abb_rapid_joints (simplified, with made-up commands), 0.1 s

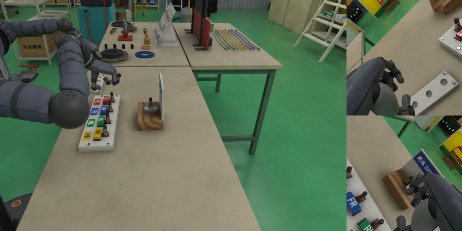R joints 82 24 -77 122 49 -91 72, 465 16 173, 6 2 -100, 94 34 7, 28, tips 16 17 107, 16 77 108, 6 44 74, -10 40 66, -21 39 59. L joints 121 110 -119 126 80 -57 4, 401 419 123, 5 -1 -100, -96 26 -6, 14, tips 17 -27 106, 18 -67 108, 7 -44 74, -10 -40 66, -21 -39 60. Torso joints 654. Base. Camera 478 -925 621, 22 82 -52, 97 -24 3
T_ROB_R: MoveAbsJ [81.8,24.0,-76.8,122.0,49.2,-91.1,72.5], v10, fine, tool0;
T_ROB_R: g_MoveTo 28.0;
T_ROB_R: Set_thumb [15.7,17.2,106.7];
T_ROB_R: Set_index [16.1,76.7,107.5];
T_ROB_R: Set_middle [6.1,43.7,74.3];
T_ROB_R: Set_ring [-9.7,40.0,65.9];
T_ROB_R: Set_little [-21.0,38.8,59.4];
T_ROB_L: MoveAbsJ [121.5,109.5,-118.6,126.0,79.8,-56.9,3.9], v10, fine, tool0;
T_ROB_L: g_MoveTo 13.5;
T_ROB_L: Set_thumb [17.4,-26.9,105.9];
T_ROB_L: Set_index [17.7,-67.0,107.6];
T_ROB_L: Set_middle [6.7,-43.7,73.6];
T_ROB_L: Set_ring [-10.1,-40.1,66.0];
T_ROB_L: Set_little [-21.1,-39.4,59.6];
Set_torso [654.1];
Set_base [0.0,0.0,0.0];

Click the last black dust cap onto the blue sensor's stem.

T_ROB_R: MoveAbsJ [81.8,31.0,-76.3,125.7,51.7,-87.8,69.1], v300, fine, tool0;
T_ROB_R: g_MoveTo 28.5;
T_ROB_R: Set_thumb [15.6,17.1,106.6];
T_ROB_R: Set_index [15.9,75.9,107.5];
T_ROB_R: Set_middle [6.1,43.7,74.4];
T_ROB_R: Set_ring [-9.8,40.0,66.2];
T_ROB_R: Set_little [-20.7,38.8,59.4];
T_ROB_L: MoveAbsJ [121.5,109.6,-118.5,125.9,80.0,-57.0,3.7], v10, fine, tool0;
T_ROB_L: g_MoveTo 13.4;
T_ROB_L: Set_thumb [17.1,-27.3,105.9];
T_ROB_L: Set_index [17.0,-66.7,107.8];
T_ROB_L: Set_middle [6.7,-43.8,73.4];
T_ROB_L: Set_little [-20.8,-39.1,59.7];
Set_torso [652.9];
